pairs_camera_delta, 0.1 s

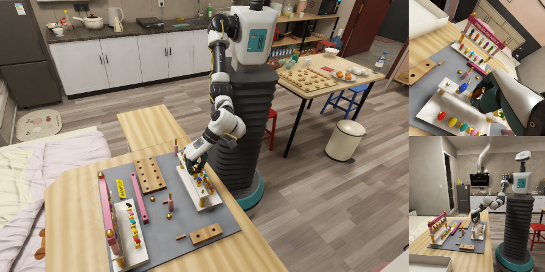R -35 133 890, -7 81 58, -90 20 -38, 3, tips 15 34 124, 16 60 126, 7 45 63, -10 42 56, -22 42 51. Base. Camera 801, 5 -78 -62

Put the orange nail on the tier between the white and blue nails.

position x=-1 y=+5 z=+4 grip=-3 thumb thumb_x=+1 thumb_y=+13 thumb_z=-4 index index_x=+2 index_y=-14 index_z=-5 middle middle_x=+0 middle_y=+0 middle_z=+0 ring ring_x=+1 ring_y=+0 ring_z=+1 little little_x=+1 little_y=+0 little_z=+0 | base forward=+0 left=+0 turn_left=+0.0
